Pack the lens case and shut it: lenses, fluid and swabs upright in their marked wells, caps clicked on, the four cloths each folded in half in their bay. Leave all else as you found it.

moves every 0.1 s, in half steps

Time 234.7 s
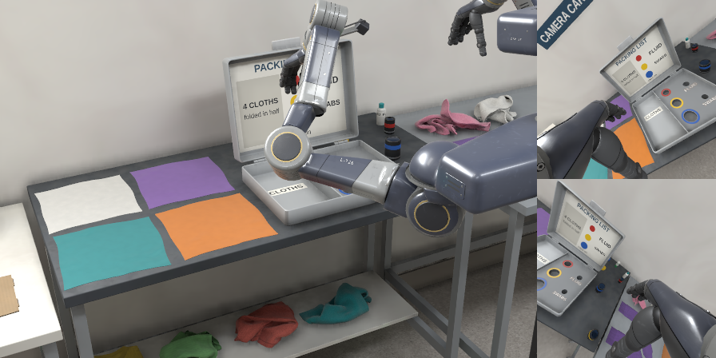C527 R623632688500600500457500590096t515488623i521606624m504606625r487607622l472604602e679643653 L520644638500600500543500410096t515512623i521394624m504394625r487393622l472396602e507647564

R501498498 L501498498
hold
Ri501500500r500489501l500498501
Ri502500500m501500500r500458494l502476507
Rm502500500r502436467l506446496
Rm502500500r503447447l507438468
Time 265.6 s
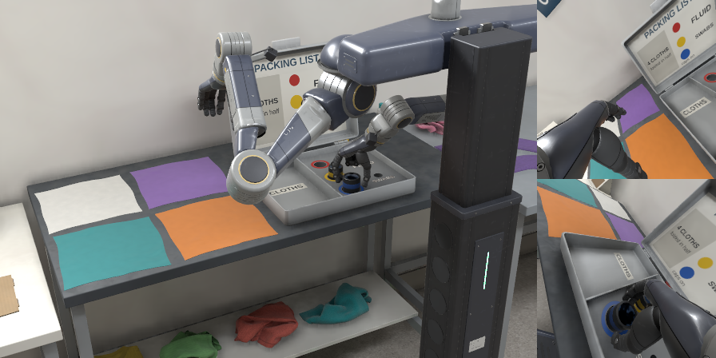C527 R550718674500600500413500549058t515510624i524584625m507583625r490541563l478540559e633684710 L470660646500600500543500410096t515512623i521394624m504394625r487393622l472396602e487659564

Rr500500502
R503496499r500500502l501500501
R503480499
R503462499
R503452499
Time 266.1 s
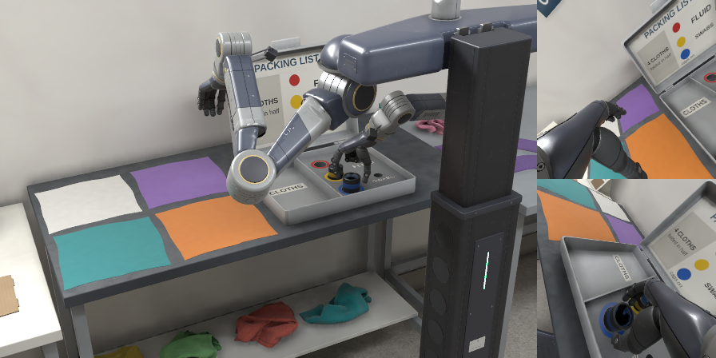C527 R550714673500600500413500549058t515510624i524584625m507583625r490541565l479539560e631683710 L470660646500600500543500410096t515512623i521394624m504394625r487393622l472396602e487659564

R504450502502502501500
R509460510502504501500r500499501
R517472522500506500500i500499500
R529478540500508500500e536488513
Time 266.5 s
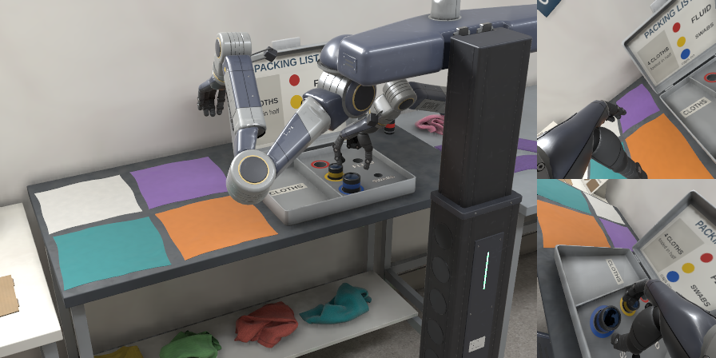C527 R551705676500600500415500552058t515510624i524583625m507583625r490540566l479540560e629682711 L470660646500600500543500410096t515512623i521394624m504394625r487393622l472396602e487659564

R539482556500510500500e558484516
R545486569500510500500e576484510
R549486575500508500500t500502500i500499500m500499500e588484502
R549488579500508500500t500501500e591482495
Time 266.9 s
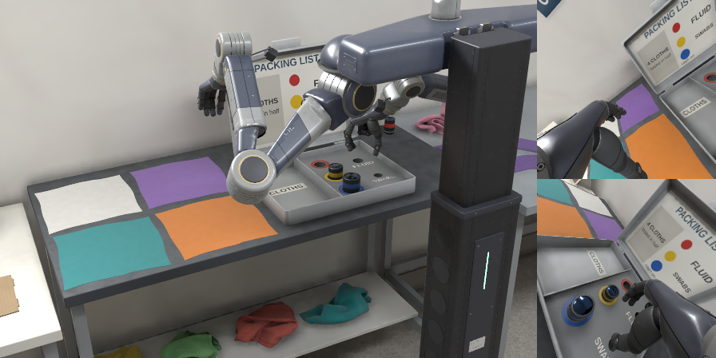C527 R561702691500600500418500558058t515510624i524583625m507583625r490540566l479540560e646678713 L470660646500600500543500410096t515512623i521394624m504394625r487393622l472396602e487659564

R546492580500508500500e587480489
R543494577500508500500e578482485
R541496574502508501500e566484482
R534500569502508501500e553486483
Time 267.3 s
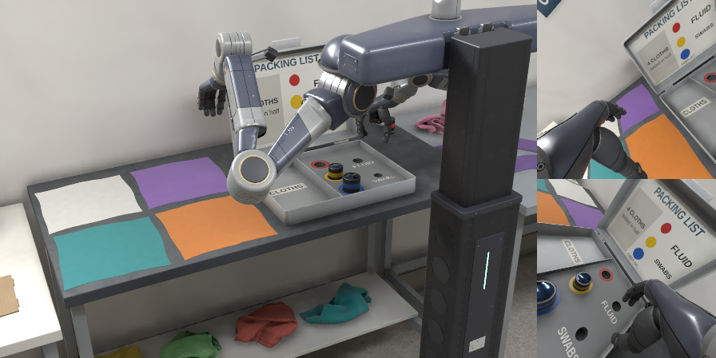C527 R570700708500600500422500563056t516511624i524582625m507582625r490540566l479540560e663674710 L470660646500600500543500410096t515512623i521394624m504394625r487393622l472396602e487659564

R530500567500508500500
R529500569500508500500
R529500571500510500500
R526502572500510500500
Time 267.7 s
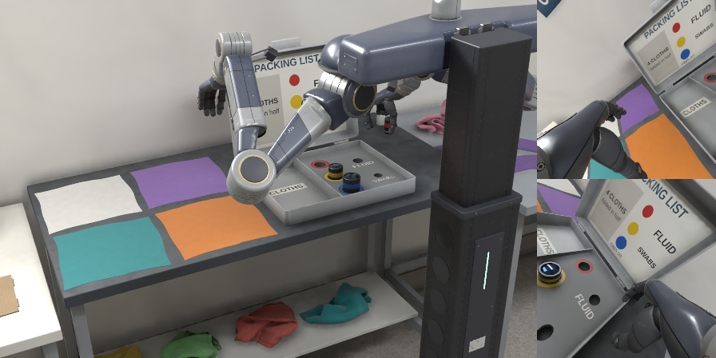C527 R576701724500600500426500568056t516511624i524582625m507582625r490540566l479540560e672672707 L470660646500600500543500410096t515512623i521394624m504394625r487393622l472396602e487659564

R525502574502508501500t500502500i500499500
R525502574502508501500t499501500i499500500e515484500
R523504573500508500500
R522504572500508500500
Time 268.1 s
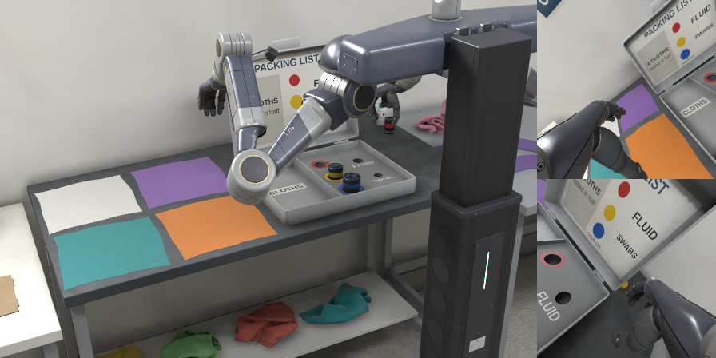C527 R581702741500600500431500572055t515512624i523582625m507582625r490540566l479540560e675669707 L470660646500600500543500410096t515512623i521394624m504394625r487393622l472396602e487659564

R522504572502508501500
R522506572502508501500i501500500
R522506572500508500500m500499500
R521506569500508500500e495486513
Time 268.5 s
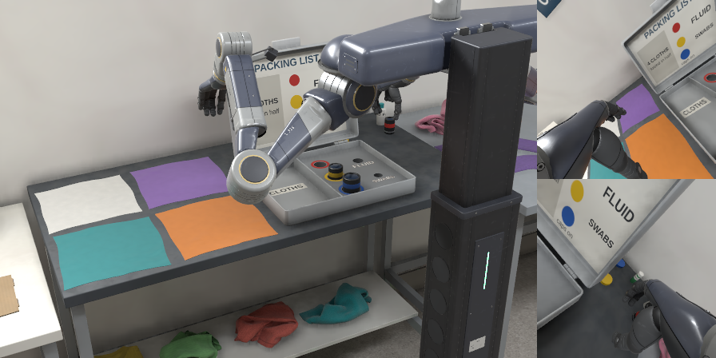C527 R586703757500600500435500576055t515512624i524582625m507582625r490540566l479540560e674668708 L470660646500600500543500410096t515512623i521394624m504394625r487393622l472396602e487659564

R519508567502508501500e493486512
R518508564502510501500e490490513
R520510561500508500500t500502500i500499500
R520514561500506500500t500501500
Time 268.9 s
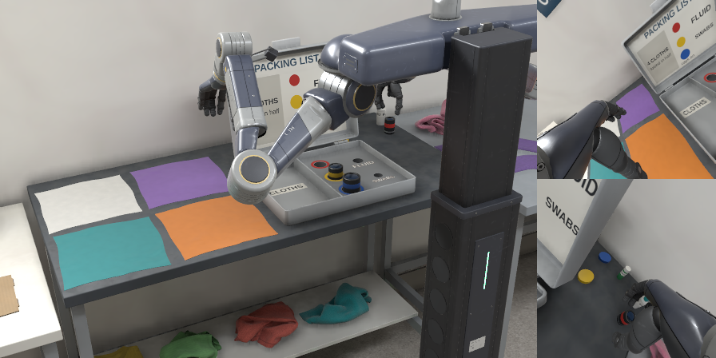C527 R590705772500600500440500580055t515512624i524582625m506581625r490540566l479540560e672665711 L470660646500600500543500410096t515512623i521394624m504394625r487393622l472396602e487659564

R517520557502506501500
R517536553t500505500i499497500m500497500r500500499l500500499
R515552541t500501500i500499500m499500500l500499500
R509554521t500506500i500497500m500497500l500500499
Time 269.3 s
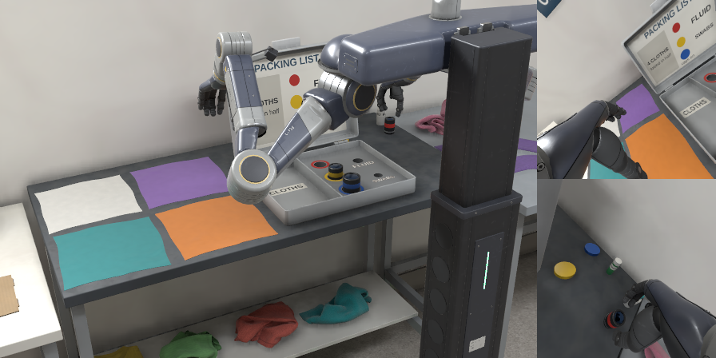C527 R593713784500600500442500582049t515516624i523579626m506580625r490540566l479539559e669667713 L470660646500600500543500410096t515512623i521394624m504394625r487393622l472396602e487659564

R502548505t500499500i501500500m500499500r500500501l500500501e491514496
R501536498i500500499
R502524496i500501500
hold
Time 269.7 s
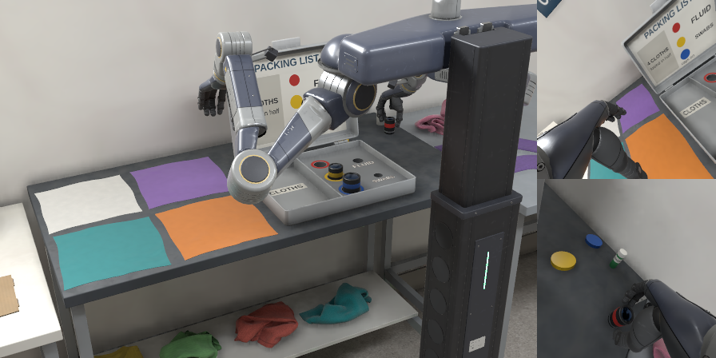C527 R593722785500600500442500582049t515515624i524579625m506579625r490540566l479539560e667670711 L470660646500600500543500410096t515512623i521394624m504394625r487393622l472396602e487659564

R503502499
hold
hold
R501498498t500505500i500495500m500495500
Rt500512500i500488500m500488500
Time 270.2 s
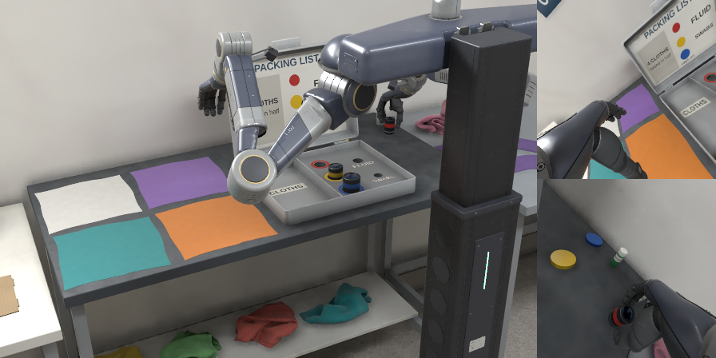C527 R593722785500600500442499582046t515517625i524577626m506577625r490540567l479539560e667670711 L470660646500600500543500410096t515512623i521394624m504394625r487393622l472396602e487659564

Rt500512500i500488500m500488500
Rt500511500i500489500m500490500
Rt501503499i499499499m500500499r500500499l500500499
Rt501511497i499496498m500497498r500500497l500500497
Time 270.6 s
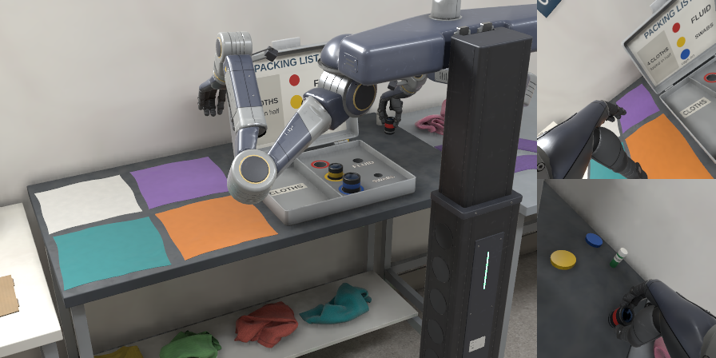C527 R593722785500600500442499582029t515524625i524569626m506569625r490540566l479539560e667670711 L470660646500600500543500410096t515512623i521394624m504394625r487393622l472396602e487659564

Rt502519493i498493497m500494496l501500497
Rt502518495i499491498m500492497r500500497
Rt502519495i499488498m499489497r500500497l501501497
Rt501518495r500500497
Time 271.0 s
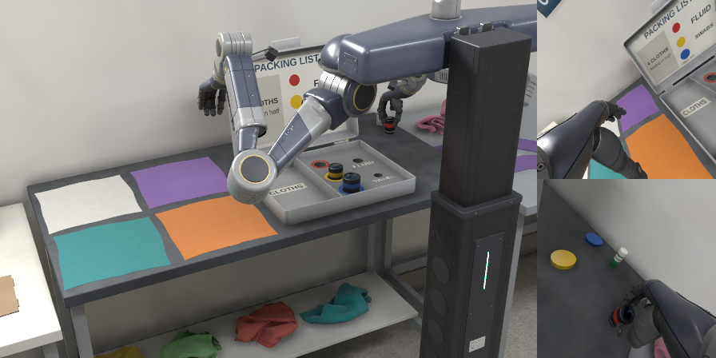C527 R593722785500600500442499582027t515527624i524568625m506568625r490540562l479540556e667670711 L470660646500600500543500410096t515512623i521394624m504394625r487393622l472396602e487659564

Rr500500497
Rm500491497r500500497l500500498
hold
Rr500501497l500500498
hold
Rl500501498
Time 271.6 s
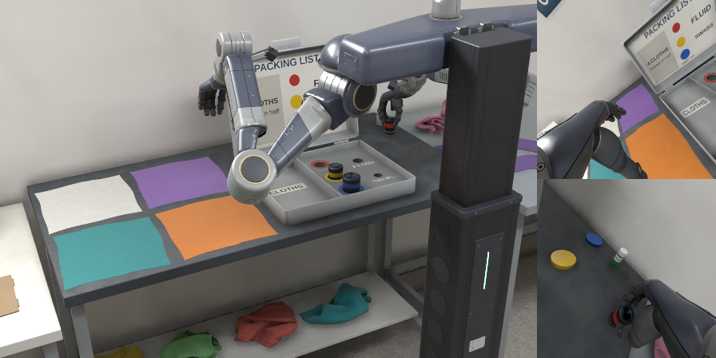C527 R593722785500600500442499582026t515527624i524568626m506568625r490541558l479541552e667670711 L470660646500600500543500410096t515512623i521394624m504394625r487393622l472396602e487659564

hold
R501498498r500501499
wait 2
R501482498r499501499l500501499
R502464496
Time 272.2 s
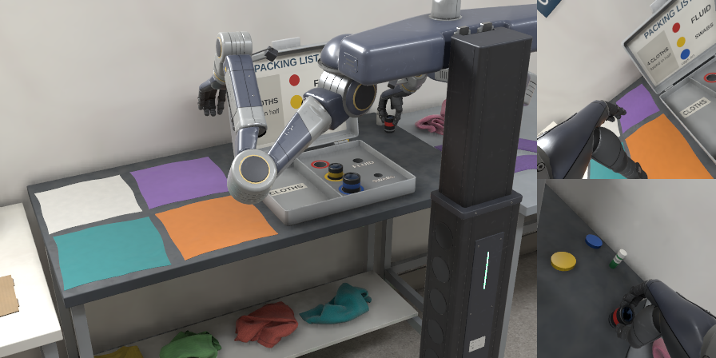C527 R593720785500600501442499582026t515527624i524568626m506568625r490542556l478542551e667669711 L470660646500600500543500410096t515512623i521394624m504394625r487393622l472396602e487659564

R504456491500498500500
R504454484500496500500
R505456467500494500500
R505460448500492500500e529488488
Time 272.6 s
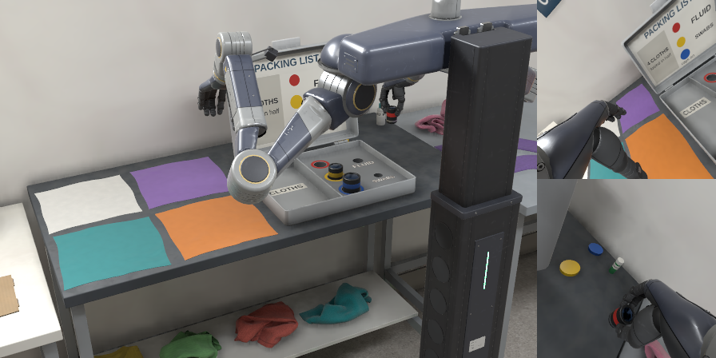C527 R594710780500600501439499580026t515527624i524568626m506568625r490542556l478542551e671667711 L470660646500600500543500410096t515512623i521394624m504394625r487393622l472396602e487659564

R501466431498490499500
R498468419498488499500
R494474411500488500500
R490480411500490500500e523504477
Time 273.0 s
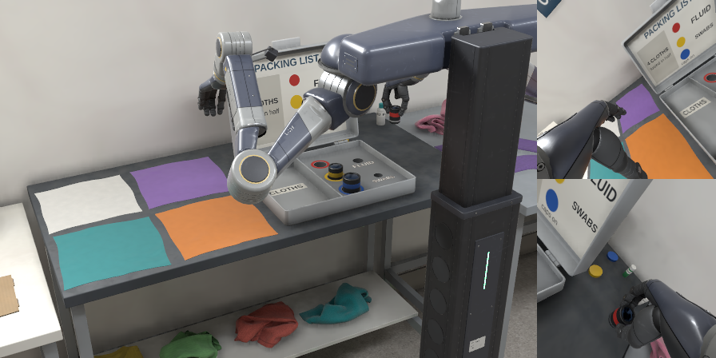C527 R593704762500600501433499574026t514527624i524568626m506568625r490542556l478542551e678667705 L470660646500600500543500410096t515512623i521394624m504394625r487393622l472396602e487659564

R484484419498490499500
R478488430498490499500
R470492437498490499500
R463494443498490499500
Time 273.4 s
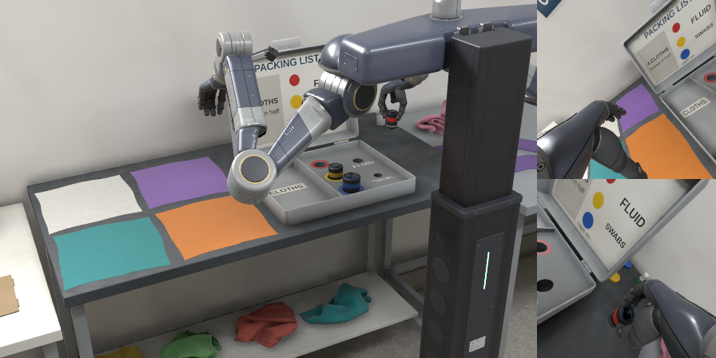C527 R587702747501600500428500569026t514527624i524568626m506568625r490542556l478542551e679668704 L470660646500600500543500410096t515512623i521394624m504394625r487393622l472396602e487659564

R455494446499492502500
R450494444499492502500e471502522
R445496444500492500500e463500530
R442498447500492500500e454502533
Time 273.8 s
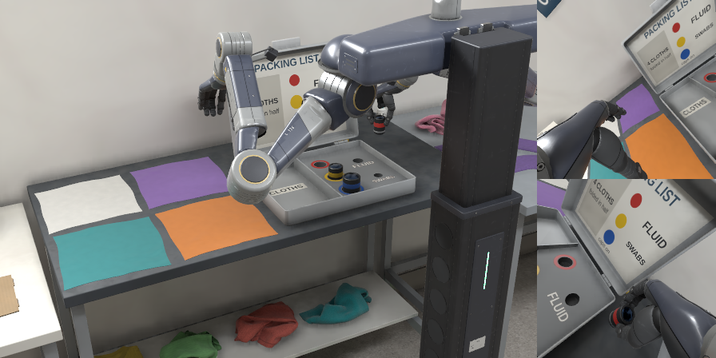C527 R575701735500600500424500564026t514527624i524568626m506568625r490542556l478542551e673669708 L470660646500600500543500410096t515512623i521394624m504394625r487393622l472396602e487659564

R436498451500492500500
R434496455500492500500
R435498459500492500500
R435500464500494500500
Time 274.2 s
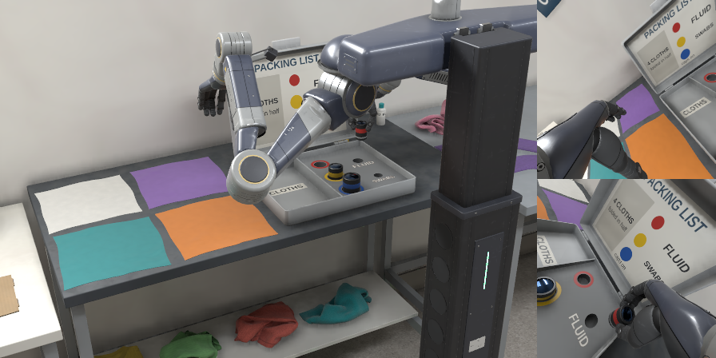C527 R560701725501600500420501560026t514527624i524568626m506568625r490542556l478542551e659670715 L470660646500600500543500410096t515512623i521394624m504394625r487393622l472396602e487659564

R432502467499496502500e431496525
R429504468e425494523
R429508468500498500500e423498517
R430510470502496501500e426500510
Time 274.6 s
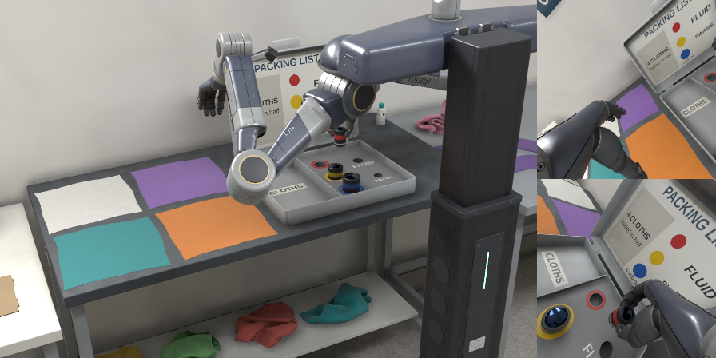C527 R544703718501600500419501558026t514527624i524568626m506568625r490542556l478542551e643669720 L470660646500600500543500410096t515512623i521394624m504394625r487393622l472396602e487659564

R439512474e438500504
R448516478499498502500
R461528484
R474538489
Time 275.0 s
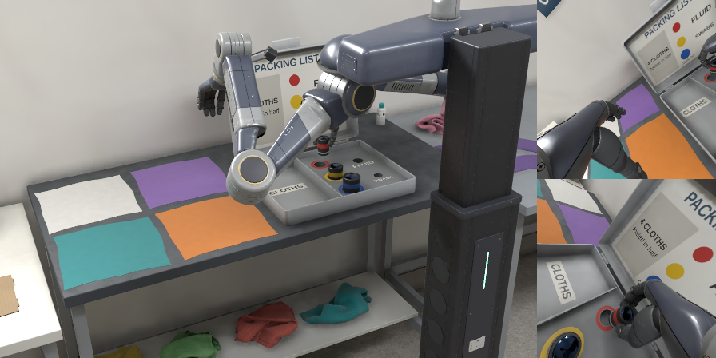C527 R533708714500600500418501557026t514527624i524568626m506568625r490542556l478542551e631670720 L470660646500600500543500410096t515512623i521394624m504394625r487393622l472396602e487659564

R486534492
R493524495
R499512497
hold
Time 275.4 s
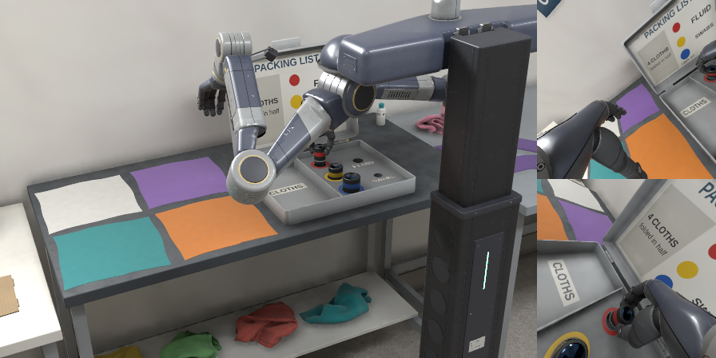C527 R531713713500600500418500557026t514527624i524568626m506568625r490542556l478542551e629673718 L470660646500600500543500410096t515512623i521394624m504394625r487393622l472396602e487659564

Rt503519495i498489497r500501500
R503498499
hold
R503502499
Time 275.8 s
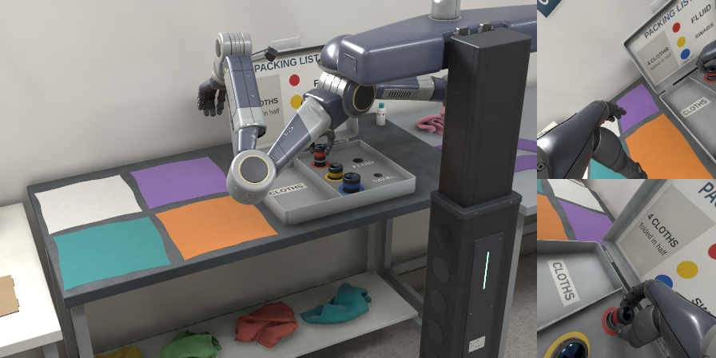C527 R531713713500600500418500557027t515526624i524568626m506567625r490543556l478542551e629673718 L470660646500600500543500410096t515512623i521394624m504394625r487393622l472396602e487659564

R503506499
R503508499
R503508499
R503510499
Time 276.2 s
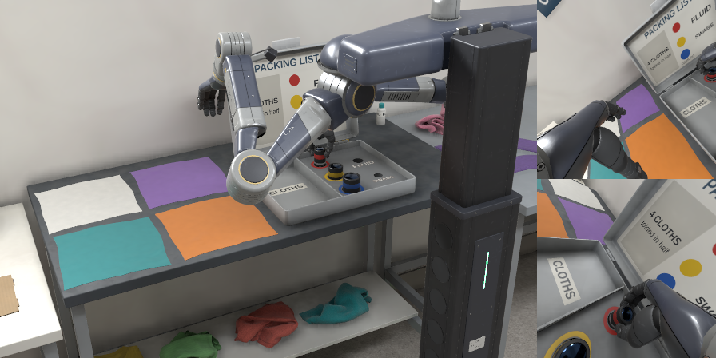C527 R531715713500600500418500557027t515526624i524568626m506567625r490543556l478542551e629674717 L470660646500600500543500410096t515512623i521394624m504394625r487393622l472396602e487659564

R503510499e499496502
R503508499e499496502
R504506500
R503508499
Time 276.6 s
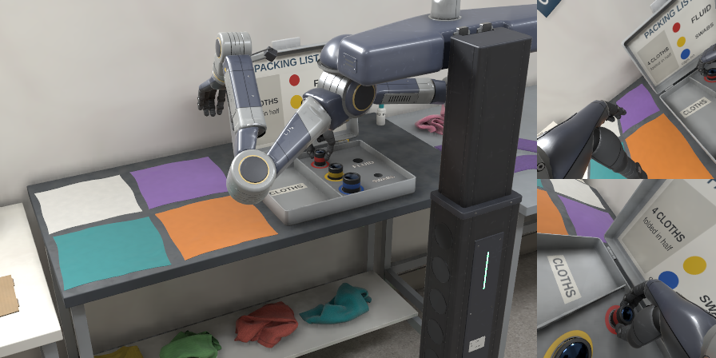C527 R531717713500600500418500557027t515526624i524568626m506567625r490543556l478542551e630674717 L470660646500600500543500410096t515512623i521394624m504394625r487393622l472396602e487659564

R503508499
R503508499
R503508499
R503508499
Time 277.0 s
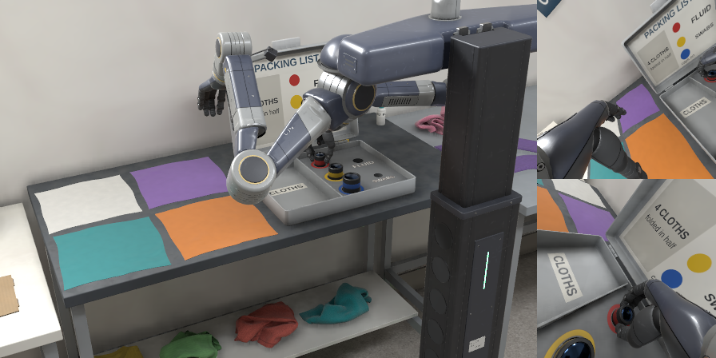C527 R531720713500600500418500557027t515526624i524568626m506567625r490543556l478542551e630675717 L470660646500600500543500410096t515512623i521394624m504394625r487393622l472396602e487659564

R503508499
R504508500
R504508500
hold
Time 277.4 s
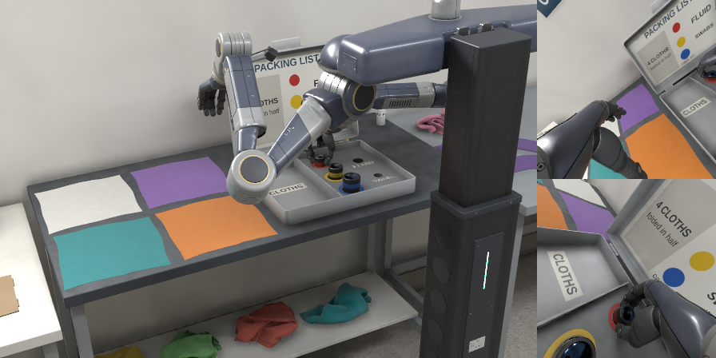C527 R531721713500600500418500557026t515526624i524568626m506567625r490543556l478542551e630676716 L470660646500600500543500410096t515512623i521394624m504394625r487393622l472396602e487659564

R503504499
hold
Rt501519495
Rt501514497i499491498m500493498
R503502499t500505499i500497499m500498499
R503500499t500499500i500501500m500501500
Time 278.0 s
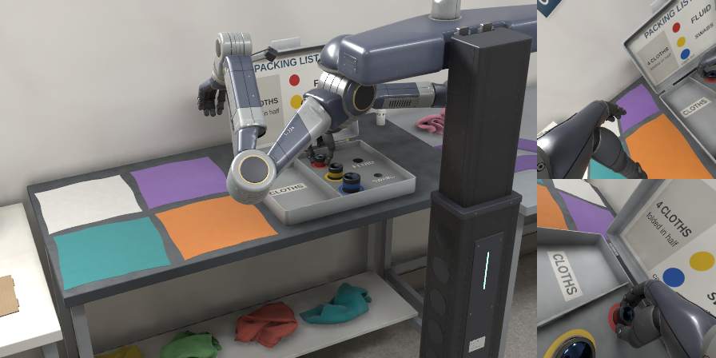C527 R531721713500600500418500557028t515525624i524568626m506568625r490543556l478542551e630676716 L470660646500600500543500410096t515512623i521394624m504394625r487393622l472396602e487659564

Rt500498500i500502500m500502500
Rt500497500i500503500m500503500
Rt500496500i500504500m500504500
R503498499t500493500i500507500m500507500r500500503l500498503
Rt500495500m500505500r500499504l500499503
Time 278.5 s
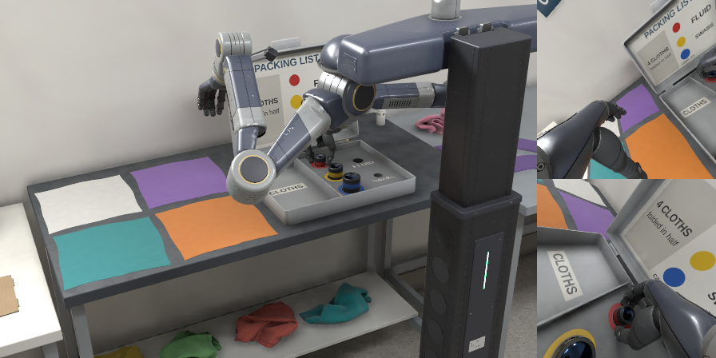C527 R531721713500600500418500557037t515521624i524573626m506573625r490543556l478542551e630676716 L470660646500600500543500410096t515512623i521394624m504394625r487393622l472396602e487659564

Rr500498507l501498506
Ri500501500r500499504l501499503
Rr500501504l501498504
Rr500500502l501499503
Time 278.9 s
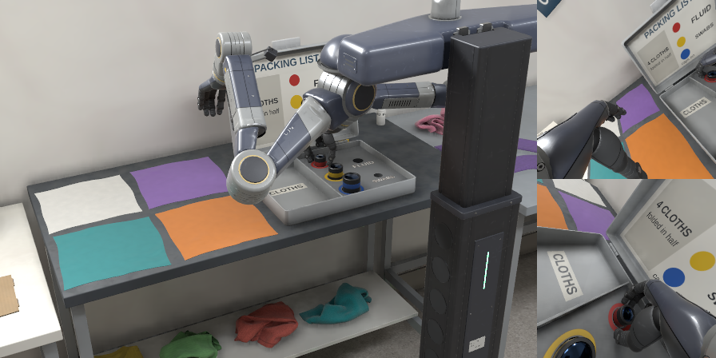C527 R531721713500600500418500557044t514518624i524577626m506576625r490541563l479540556e630676716 L470660646500600500543500410096t515512623i521394624m504394625r487393622l472396602e487659564

Rr500500502
Rl500500502
Rr500499501
Rr500499501
hold
R503496499r500500501
R503482499r500500501
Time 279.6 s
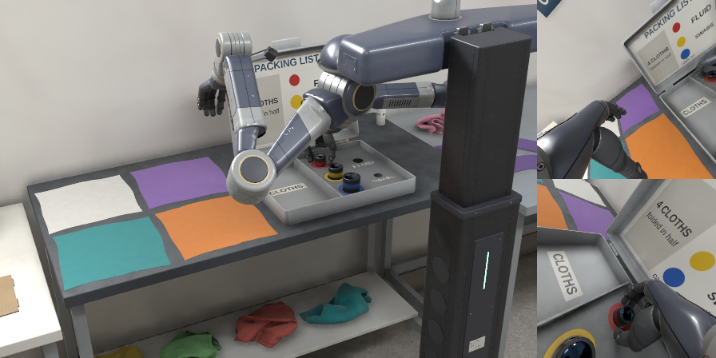C527 R531721713500600500418500557044t514518624i524577626m506576625r490540565l479539560e630676716 L470660646500600500543500410096t515512623i521394624m504394625r487393622l472396602e487659564

R503466499
R503456499
R506454500t501499500m500501500e494478515
R522460505501504498500e510482513
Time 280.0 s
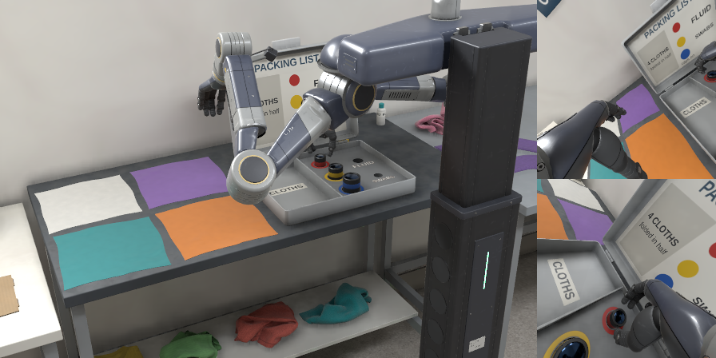C527 R532712713500600500418500557044t515518624i524577626m506576625r490540566l479539560e629673718 L470660646500600500543500410096t515512623i521394624m504394625r487393622l472396602e487659564

R540468513501506498500i500501500m500502500e529490508
R561474521500506500500t500499500e553496503
R575476527502506501500t500499500e570498499
R583480531500506500500e579500492
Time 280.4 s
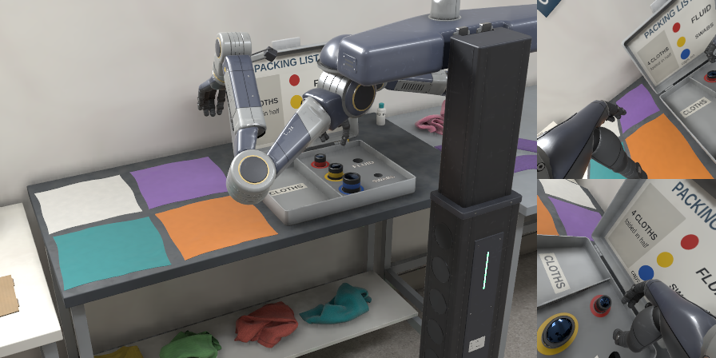C527 R544706718500600501421500561046t515516624i524577626m506578625r490540566l479539560e640671719 L470660646500600500543500410096t515512623i521394624m504394625r487393622l472396602e487659564

R586484532500506500500t500499500e582500485
R582488532500506500500e579498482
R574492531500506500500e570496478
R570492534501508498500
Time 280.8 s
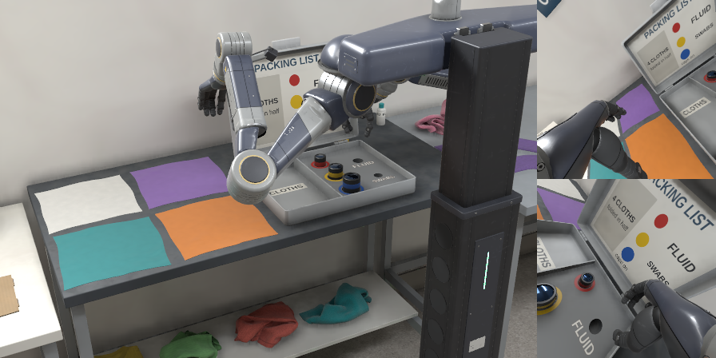C527 R561703725500600501424499565047t515516624i524578626m506578625r490540566l479539560e658671715 L470660646500600500543500410096t515512623i521394624m504394625r487393622l472396602e487659564

R570492536499510497500t500499500i500501500m500501500
R569492542500512500500
R567492546500512500500e553492472
R564494549500512500500e547488476
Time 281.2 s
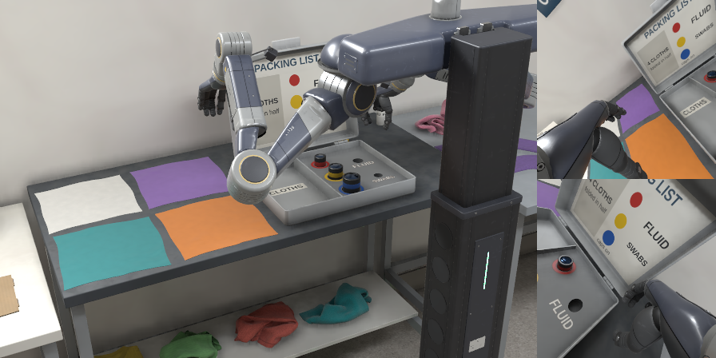C527 R576702735500600500429500571049t515515624i524578626m506579625r490540566l479539560e671670708 L470660646500600500543500410096t515512623i521394624m504394625r487393622l472396602e487659564

R561496550500512500500e540490478
R555496549500512500500e532492481
R551496550500512500500e524492484
R543498548500512500500e517492490
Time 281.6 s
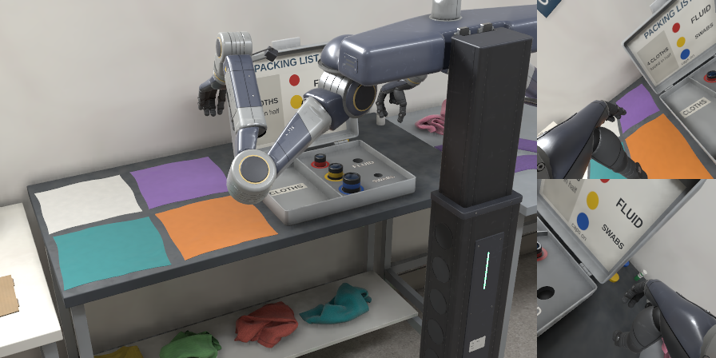C527 R588701746500600500436500577049t515515624i524578626m506579625r490540566l479539560e679668704 L470660646500600500543500410096t515512623i521394624m504394625r487393622l472396602e487659564

R536498548500512500500
R530498552501510498500
R523500560500510500500
R515500567502510501500
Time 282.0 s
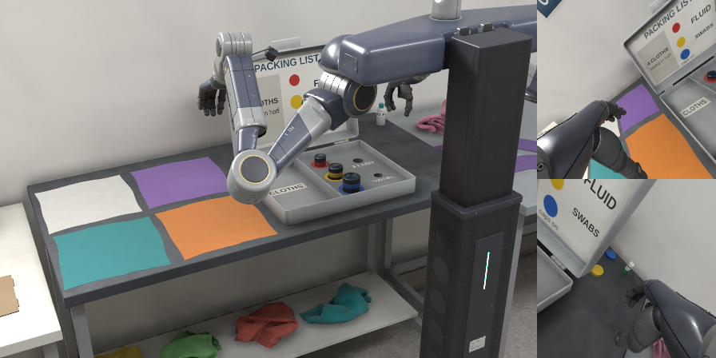C527 R595701759500600500443500582049t515515624i524578626m506579625r490540566l479539560e680667704 L470660646500600500543500410096t515512623i521394624m504394625r487393622l472396602e487659564

R510500574502510501500
R504500578500512500500e475482533
R501502581500512500500e469478537
R497502579503510499500e464482535
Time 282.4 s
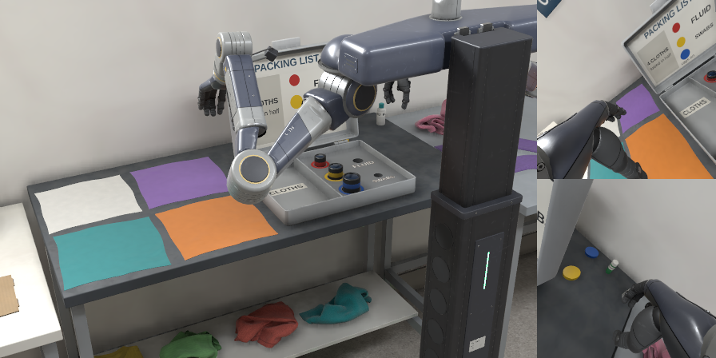C527 R596702776500600499450501587049t515515624i524578626m506579625r490540566l479539560e674663711 L470660646500600500543500410096t515512623i521394624m504394625r487393622l472396602e487659564

R493502578503510499500e459484535
R489504573502510501500e455484535
R484506569502508501500e452486532
R480516568502506501500e446488531
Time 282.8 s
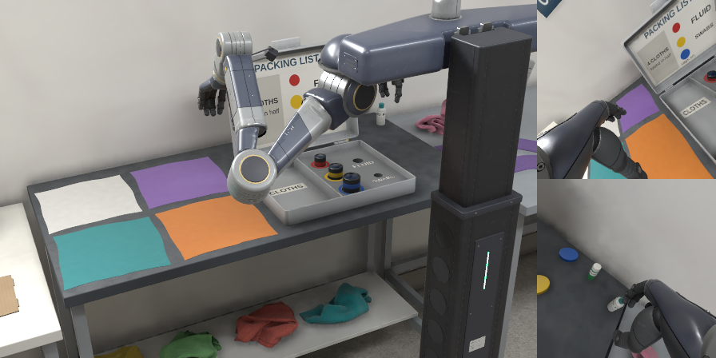C527 R593703793500600500456500590049t515515624i524578626m506579625r490540566l479539560e664659719 L470660646500600500543500410096t515512623i521394624m504394625r487393622l472396602e487659564

R478530567
R483540549
R491548527t500501500i499499500
R498552510m500499500
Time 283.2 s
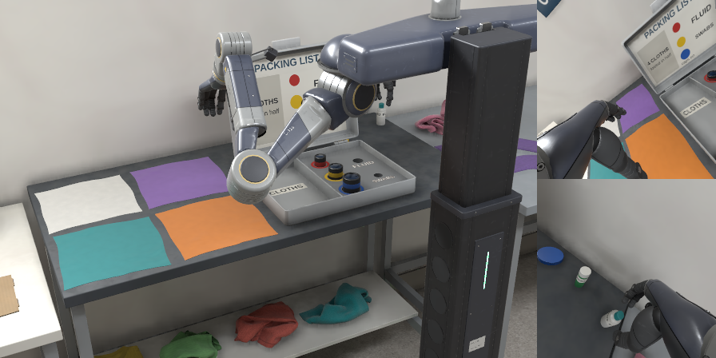C527 R589711804500600500457500590049t515515624i524578626m506579625r490540566l479539560e653660722 L470660646500600500543500410096t515512623i521394624m504394625r487393622l472396602e487659564

R500550500m501500500
R502542496t500505500i500497500m500498500r500500499l500500499
R502528496t500501500i501500500m500499500r500499500l501500500
R501514498r500499500
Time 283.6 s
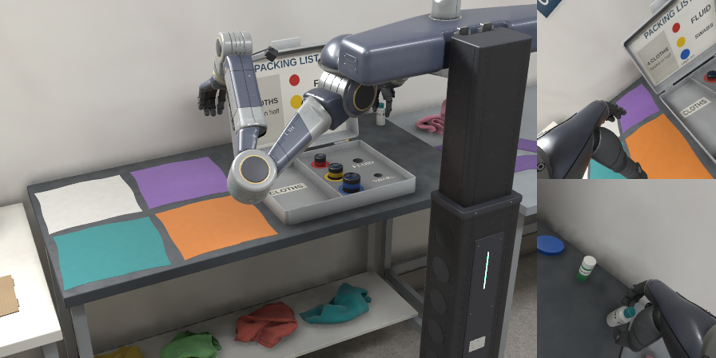C527 R589721805500600500457500590044t515518624i524576626m506577625r490540566l479539559e651664721 L470660646500600500543500410096t515512623i521394624m504394625r487393622l472396602e487659564

Rt500498500i500501500r500500501
hold
hold
Rt500508500i500491500m500492500
Rt500512500i500488500m500488500
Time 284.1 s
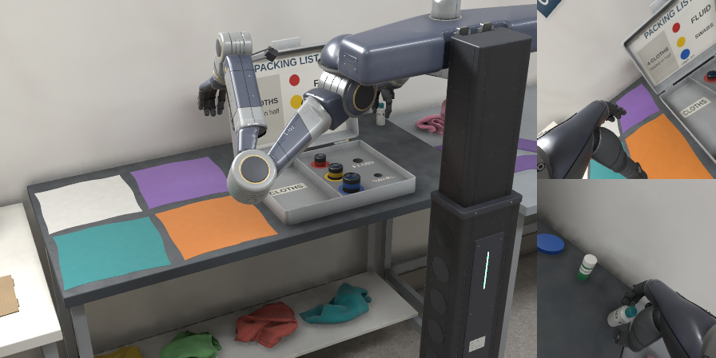C527 R589721805500600500457500590039t515520624i524573626m506574625r490540567l479539560e651664721 L470660646500600500543500410096t515512623i521394624m504394625r487393622l472396602e487659564

Rt500512500i500487500m500488500
Rt500510500i500494500m500495500
Rt500498500i500498500m500495500
Rt501502499i499497499m500499500r500500499
